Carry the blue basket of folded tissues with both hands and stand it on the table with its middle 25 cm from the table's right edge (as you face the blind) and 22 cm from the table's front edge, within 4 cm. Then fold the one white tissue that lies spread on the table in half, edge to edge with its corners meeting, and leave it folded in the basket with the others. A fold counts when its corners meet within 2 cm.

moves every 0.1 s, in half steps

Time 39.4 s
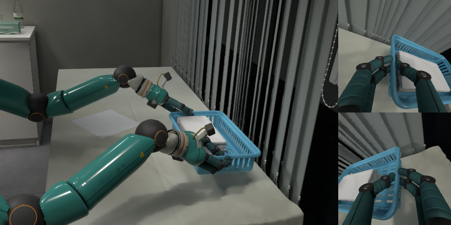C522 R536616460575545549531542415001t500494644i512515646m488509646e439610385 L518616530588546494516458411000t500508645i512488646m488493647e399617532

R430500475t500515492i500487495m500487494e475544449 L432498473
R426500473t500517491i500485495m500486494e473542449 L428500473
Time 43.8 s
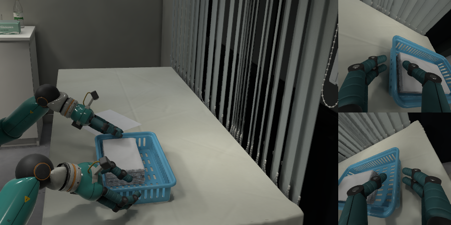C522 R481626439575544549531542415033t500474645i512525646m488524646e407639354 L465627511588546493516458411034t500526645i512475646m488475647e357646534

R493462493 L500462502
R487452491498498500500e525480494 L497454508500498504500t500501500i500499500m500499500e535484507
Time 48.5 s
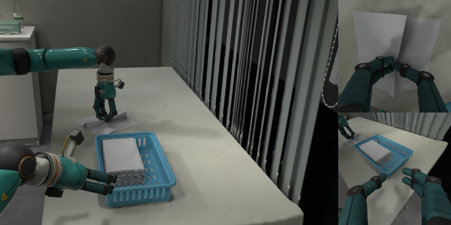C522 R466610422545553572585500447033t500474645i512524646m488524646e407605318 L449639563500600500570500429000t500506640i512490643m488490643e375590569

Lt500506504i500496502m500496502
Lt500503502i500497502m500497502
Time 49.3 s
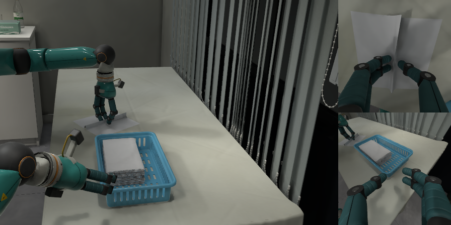C522 R466610422545553572585500447033t500474645i512524646m488524646e407605318 L449639563500600500570500429013t500515645i512485646m488485646e375590569

Lt500489496i500509497m500509497
Lt500496499i500504499m500504499
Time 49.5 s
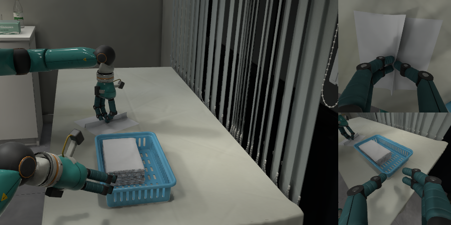C522 R466610422545553572585500447033t500474645i512524646m488524646e407605318 L449639563500600500570500429000t500506641i512493644m488493644e375590569

Lt500510505i500493503m500493503
Lt500512505i500491504m500491504
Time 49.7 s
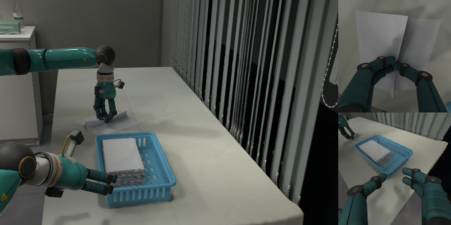C522 R466610422545553572585500447033t500474645i512524646m488524646e407605318 L449639563500600500570500429000t500506642i512493644m488493644e375590569

Li500493503m500492503
Lt500508502i500495502m500494502
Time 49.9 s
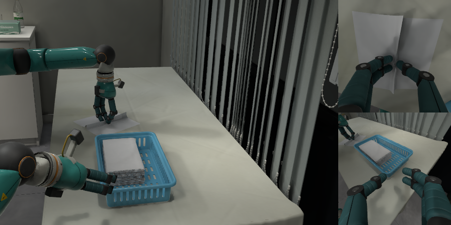C522 R466610422545553572585500447033t500474645i512524646m488524646e407605318 L449639563500600500570500429009t500513645i512487646m488487646e375590569

Li500496501
Lt500505501m500496501
hold
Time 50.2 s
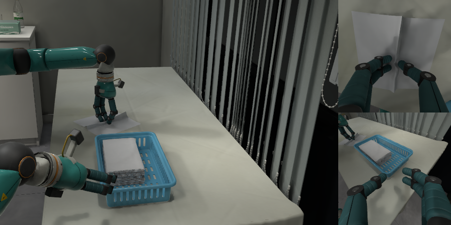C522 R466610422545553572585500447033t500474645i512524646m488524646e407605318 L449638563500600500570500429014t500517646i512485647m488485647e375589569

hold
Lt500502501
Lt500501501
Lm500498501
L500506502t500501501
L498508502t500498500i500502500m500502500
Lt500496499i500503499m500503499
Lt500491497i500507498m500506498
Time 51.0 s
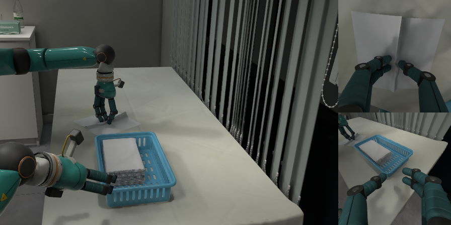C522 R466610422545553572585500447033t500474645i512524646m488524646e407605318 L449638563500600500570499429013t500516646i512486647m488486647e375589569

Lt500488495i500509497m500509497
hold
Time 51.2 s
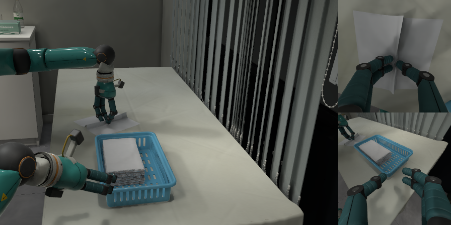C522 R466610422545553572585500447033t500474645i512524646m488524646e407605318 L449639563500600500570500429002t500510644i512490645m488490645e375590569

Lt500494497i500505498
Lt500498500i500502500
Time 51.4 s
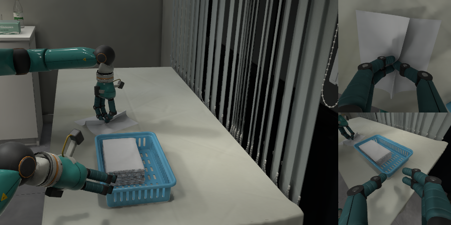C522 R466610422545553572585500447033t500474645i512524646m488524646e407605318 L449639563500600500570500429000t500506642i512493644m488493644e375590569

Lt500500501i500501500m500500501
Lt500501502i500500501m500499501
Lt500502502i500499501
Lt500502501
Lt500503501m500499501
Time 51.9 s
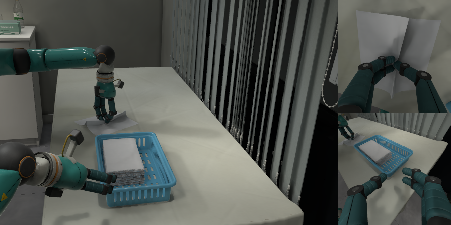C522 R466610422545553572585500447033t500474645i512524646m488524646e407605318 L449639563500600500570500429000t500506643i512493645m488493645e375590569

Li500498501m500498501
hold
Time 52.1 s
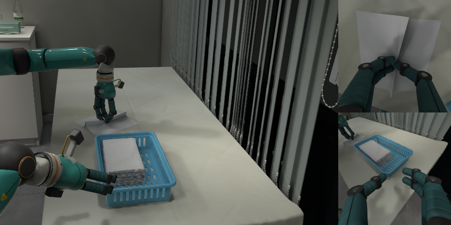C522 R466610422545553572585500447033t500474645i512524646m488524646e407605318 L449639563500600500570500429000t500507643i512493645m488493645e375590569

Lt500503501
hold
L500502500m500498501
L500500500
L500498500
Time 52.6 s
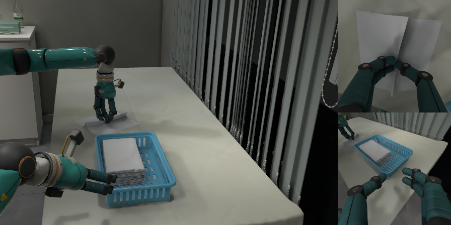C522 R466610422545553572585500447033t500474645i512524646m488524646e407605318 L449639563500600500570500429000t500509644i512492645m488492645e375590569

L500496500t500501501
hold
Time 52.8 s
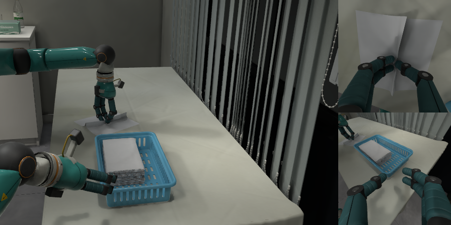C522 R466610422545553572585500447033t500474645i512524646m488525646e407605318 L449639563500600500570500429001t500510644i512492646m488491646e375589569

hold
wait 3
Lt500497501i500502501m500502501
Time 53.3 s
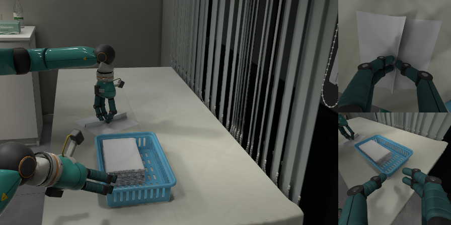C522 R466610422545553572585500447033t500474645i512524646m488525646e407605318 L449638563500600500570500429001t500510645i512491646m488491646e375589569

Li500503501m500503501
L500498500t500496501i500504501m500504501
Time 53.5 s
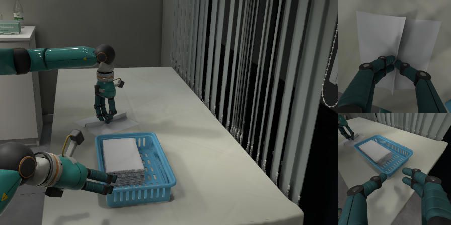C522 R466610422545553572585500447033t500474645i512524646m488524646e407605318 L449638563500600500570500429000t500508646i512493647m488492647e375589569

L500494500t500495500i500505500m500505500
L500486500t500494500i500506500m500506500
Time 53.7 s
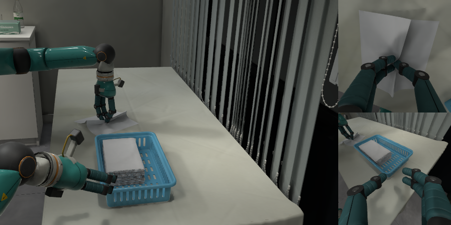C522 R466610422545553572585500447033t500474645i512524646m488524646e407605318 L449637563500600500570500429000t500506646i512494648m488494647e375589569

L500476500t500496499i500504499m500504499
L500468500t500496498
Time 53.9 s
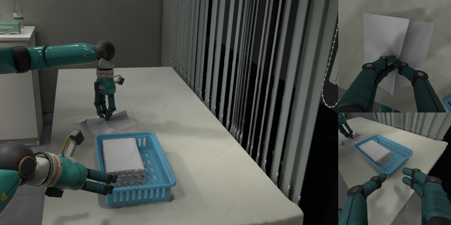C522 R466610422545553572585500447033t500474645i512524646m488525646e407605318 L449635563500600500570500429000t500506647i512494648m488494648e375588569

L500458500t500495498i500505498m500505498
L500452500
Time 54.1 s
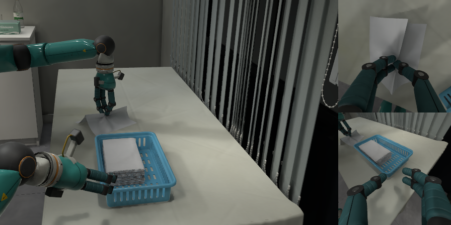C522 R466610422545553572585500447033t500474645i512524646m488524646e407605318 L449629563500600500570500429000t500506647i512495648m488495648e376586569

L502448500e504468502
L500448500e506462503
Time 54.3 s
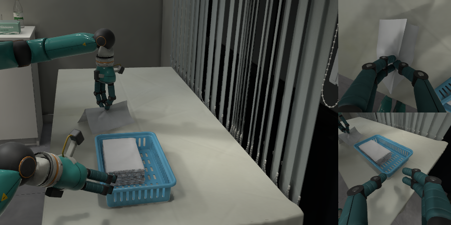C522 R466610422545553572585500447033t500474645i512524646m488524646e407605318 L449624563500600500570500429000t500506647i512495648m488495648e376583569

L500448500e504460502
L500452500e500460502
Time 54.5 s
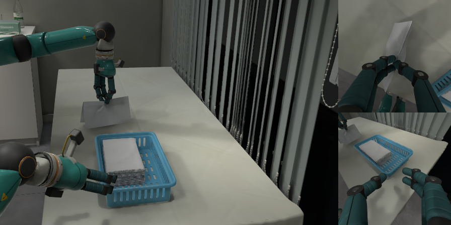C522 R466610422545553572585500447033t500474645i512524646m488524646e407605318 L449618563500600500570500429000t500506647i512495648m488495648e377578570

L500458500e502464500
L500466500e500468500
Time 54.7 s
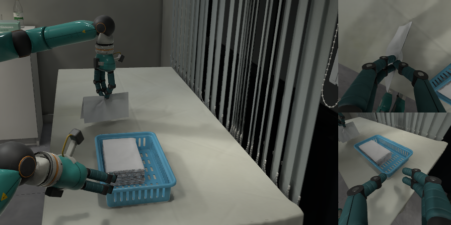C522 R466610422545553572585500447033t500474645i512524646m488524646e407605318 L449613563500600500570500429000t500506647i512495648m488495648e377574570

L500476500
L500486500
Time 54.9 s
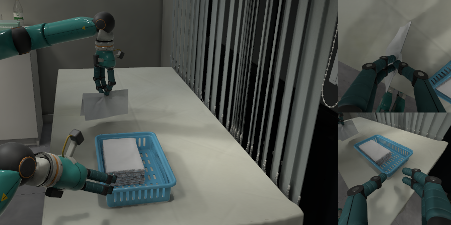C522 R466610422545553572585500447033t500474645i512524646m488524646e407605318 L449611563500600500570500429000t500506647i512495648m488495648e377572570

L502492500
hold
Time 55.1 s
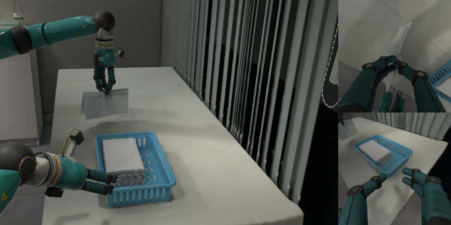C522 R466610422545553572585500447033t500474645i512524646m488525646e407605318 L449611563500600500570500429000t500506647i512495648m488495648e377571570

hold
hold
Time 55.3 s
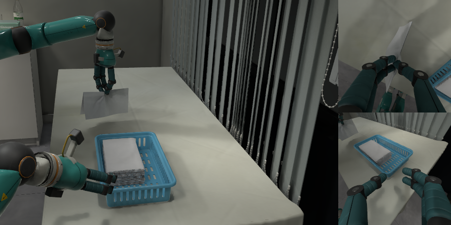C522 R466610422545553572585500447033t500474645i512524646m488524646e407605318 L449611563500600500570500429000t500506647i512495648m488495648e377571570

hold
hold
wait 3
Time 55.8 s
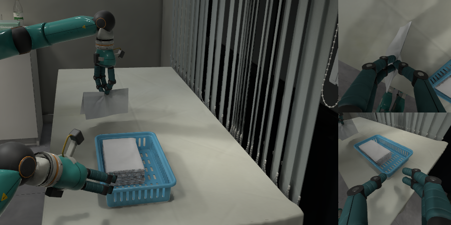C522 R466610422545553572585500447033t500474645i512524646m488524646e407605318 L449611563500600500570500429000t500506647i512495648m488495648e377571570

hold
hold
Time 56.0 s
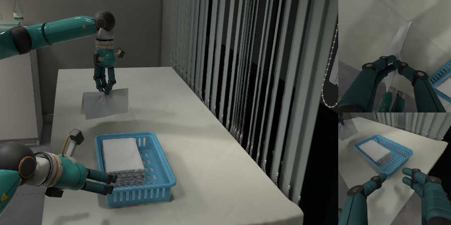C522 R466610422545553572585500447033t500474645i512524646m488524646e407605318 L449611563500600500570500429000t500506647i512495648m488495648e377571570

hold
hold
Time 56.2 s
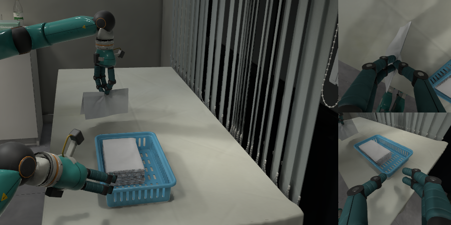C522 R466610422545553572585500447033t500474645i512524646m488524646e407605318 L449611563500600500570500429000t500506647i512495648m488495648e377571570

hold
hold
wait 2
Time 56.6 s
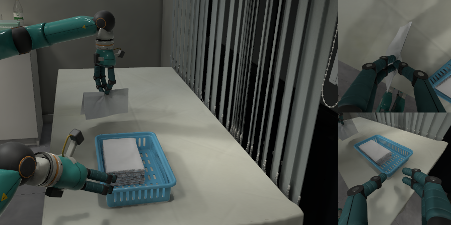C522 R466610422545553572585500447033t500474645i512524646m488524646e407605318 L449611563500600500570500429000t500506647i512495648m488495648e377571570

hold
hold
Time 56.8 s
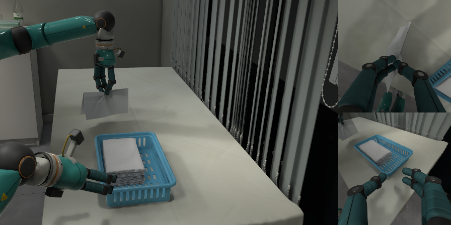C522 R466610422545553572585500447033t500474645i512524646m488524646e407605318 L449611563500600500570500429000t500506647i512495648m488495648e377571570

hold
hold
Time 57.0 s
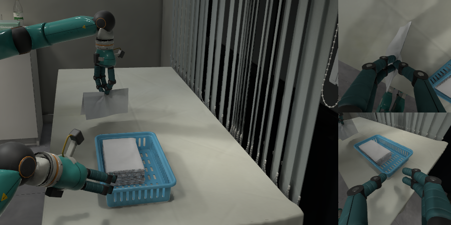C522 R466610422545553572585500447033t500474645i512524646m488525646e407605318 L449611563500600500570500429000t500506647i512495648m488495648e377571570

hold
hold
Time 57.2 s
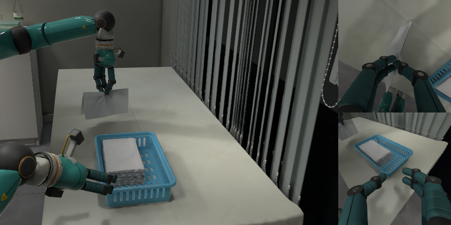C522 R466610422545553572585500447033t500474645i512524646m488524646e407605318 L449611563500600500570500429000t500506647i512495648m488495648e377571570

hold
hold
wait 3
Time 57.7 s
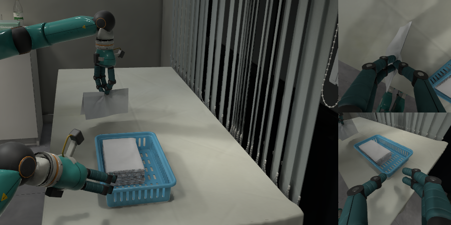C522 R466610422545553572585500447033t500474645i512524646m488525646e407605318 L449611563500600500570500429000t500506647i512495648m488495648e377571570

L501492494500496500500
L503484488500494500500e500488498
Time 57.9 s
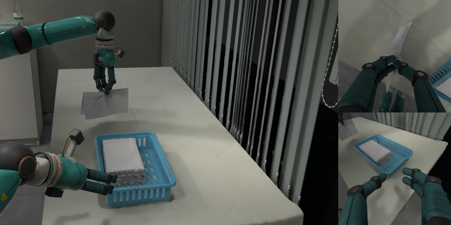C522 R466610422545553572585500447033t500474645i512524646m488524646e407605318 L449610563500600500571500430000t500506647i512495648m488495648e377571569

L506472478500490500500e509474495
L511462471500484500500e513468491
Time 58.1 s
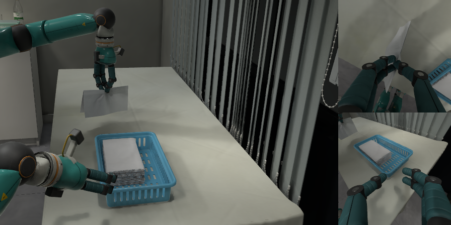C522 R466610422545553572585500447033t500474645i512524646m488524646e407605318 L450607561500600500574500432000t500506647i512495648m488495648e378568569

L518462458500478498500e523470486
L525466448500474498500e528472483
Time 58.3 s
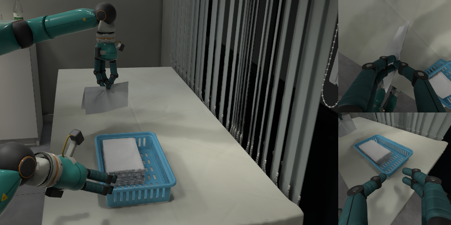C522 R466610422545553572585500447033t500474645i512524646m488524646e407605318 L451603556500600500579500439000t500506647i512495648m488495648e380565568

L532478439500470498500e539476476
L539488433500466498500
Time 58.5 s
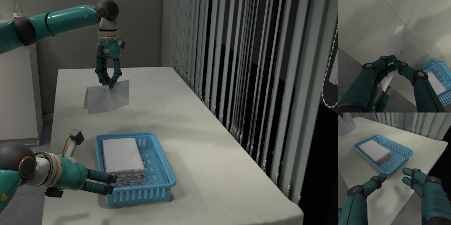C522 R466610422545553572585500447033t500474645i512524646m488524646e407605318 L455600550501600501585500448000t500506647i512495648m488495648e384562565

L545494428500466496500
L545500428500466496500
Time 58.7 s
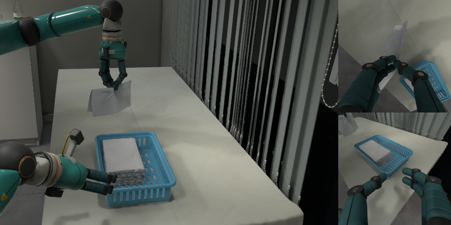C522 R466610422545553572585500447033t500474645i512524646m488524646e407605318 L460600542502600501592499460000t500506647i512495648m488495648e390562561

L545500428500466496500e546492460
L545498426500466496500e542482458
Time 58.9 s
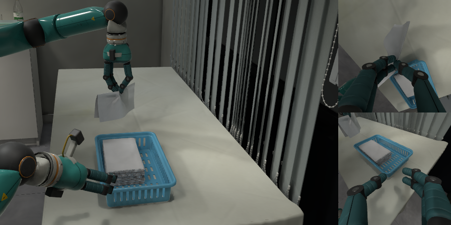C522 R466610422545553572585500447033t500474645i512524646m488524646e407605318 L465600534503600502596498472000t500506647i512495648m488495648e395562556

L545498426501466494500
L545500426500466496500
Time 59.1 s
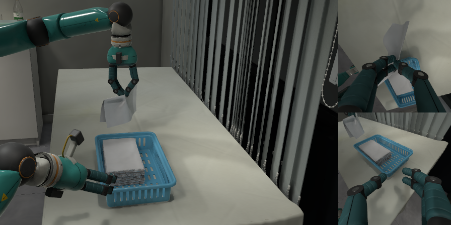C522 R466610422545553572585500447033t500474645i512524646m488524646e407605318 L470600526504600502599496485000t500506647i512495648m488495648e400560551

L545498428500466496500
L545500428500464496500
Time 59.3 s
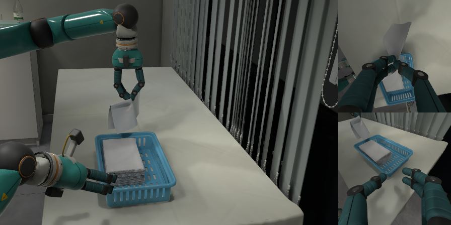C522 R467610422545553572585500447033t500474645i512524646m488524646e407605318 L475599518505600503600495498000t500506647i512495648m488495648e406560545

L545498426500464496500
L543498426502466496500
